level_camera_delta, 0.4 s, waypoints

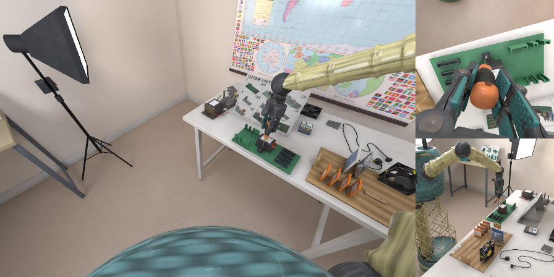R 310 524 589, 5 100 0, -32 1 95, 31. Camera 730, 0 72 70, 100 0 0

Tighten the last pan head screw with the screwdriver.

R500500500500404500491
